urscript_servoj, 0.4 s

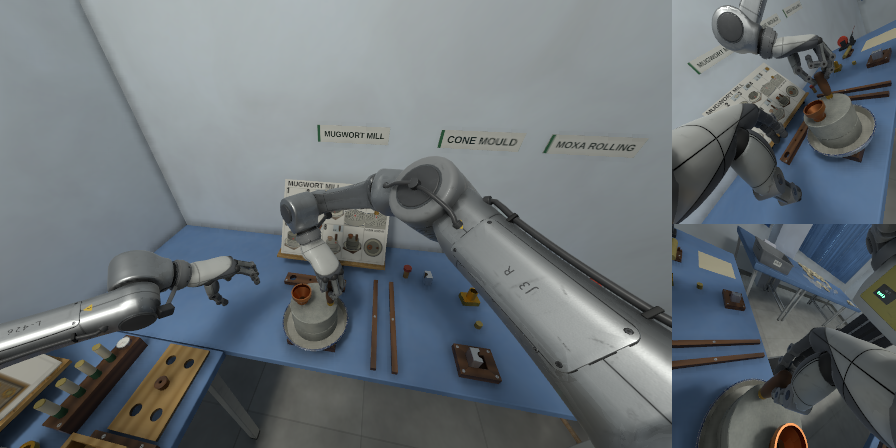R joints 105 1 -120 49 -42 98 7, 533 98 210, 1 -1 -100, -70 -71 0, 19, tips 16 33 133, 26 68 135, 7 68 134, -11 47 60. L joints -9 82 -12 137 56 -32 16, 481 338 211, 20 -16 -97, -76 60 -25, 76, tips 11 -5 134, 26 -97 135, 7 -96 136, -11 -44 71. Torso joints 782. Base. Camera 142 19 716, 80 13 -59, 16 -99 0
servoj([1.8284, 0.0207, -2.0886, 0.8569, -0.7248, 1.7152, 0.1251]) # right
rq_move(208) # right
set_thumb([0.016, 0.033, 0.133]) # right
set_index([0.026, 0.068, 0.135]) # right
set_middle([0.007, 0.068, 0.134]) # right
set_ring([-0.011, 0.047, 0.060]) # right
servoj([-0.1521, 1.4244, -0.2174, 2.3981, 0.9791, -0.5504, 0.2812]) # left
rq_move(69) # left
set_thumb([0.011, -0.005, 0.134]) # left
set_index([0.026, -0.097, 0.135]) # left
set_middle([0.007, -0.096, 0.136]) # left
set_ring([-0.011, -0.044, 0.071]) # left
set_torso([0.782])
set_base([0.000, 0.000, 0.0000])

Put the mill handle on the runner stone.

servoj([1.7330, 0.2129, -2.0356, 0.9891, -0.4360, 1.4443, 0.8050]) # right
rq_move(245) # right
set_thumb([0.012, 0.054, 0.126]) # right
set_index([0.024, 0.057, 0.131]) # right
set_middle([0.007, 0.059, 0.131]) # right
servoj([-0.1531, 1.4243, -0.2183, 2.3965, 0.9801, -0.5483, 0.2790]) # left
set_thumb([0.011, -0.006, 0.134]) # left
set_middle([0.007, -0.097, 0.136]) # left
